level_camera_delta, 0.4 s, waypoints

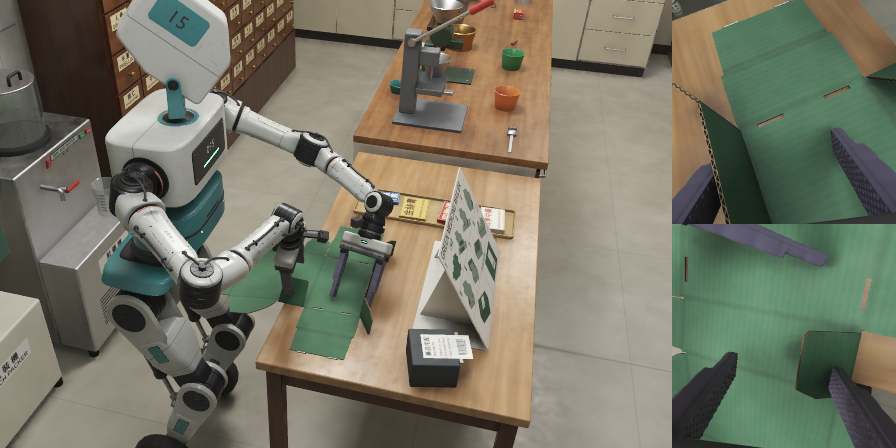R -86 1176 1434, 3 94 34, -24 34 -91, 90. L 65 1212 1386, -27 78 -56, -87 4 49, 90. Base. Camera 2033, 1 58 82, 100 -2 0

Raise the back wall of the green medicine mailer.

R463476457487498514443 L499513498499499497499 B500500500
